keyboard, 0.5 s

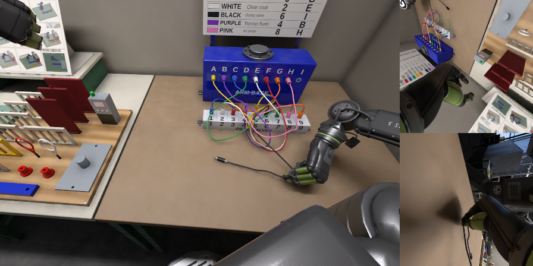R 260 486 248, -63 77 4, -7 0 -100, 0, tips 12 42 125, 17 50 125, 6 45 63, -10 43 56, -22 41 51. L -406 172 439, -37 59 72, -84 -54 2, 14, tips 15 -26 124, 15 -68 126, 6 -43 74, -10 -40 66, -21 -39 60. Base. Head -26 49. Camera 505, 0 75 66, 100 0 0

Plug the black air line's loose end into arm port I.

R> z17 thumb -2 -41 8 index -5 39 10 middle 0 -1 8 ring 0 -2 6 little 0 -2 6 L> x1
